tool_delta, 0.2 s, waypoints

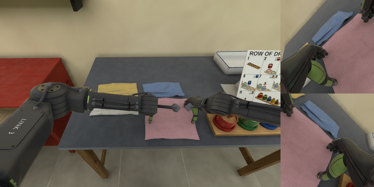R 250 543 382, -2 100 0, -10 0 100, 80, tips 15 -1 124, 21 94 125, 4 94 125, -13 95 122, -28 96 107. L 52 543 384, 0 100 1, -11 1 -99, 80, tips 15 1 125, 21 -95 125, 4 -94 125, -12 -95 121, -27 -93 108. Base. Head 0 46. Camera 575, 0 72 69, 100 0 0

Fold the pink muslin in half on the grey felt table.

R498500502500500500499t500500500i500500500m500500500r500500500l500500500 L502502502500500500499t500500500i500501500m500500500r500500500l499498500 B501500500
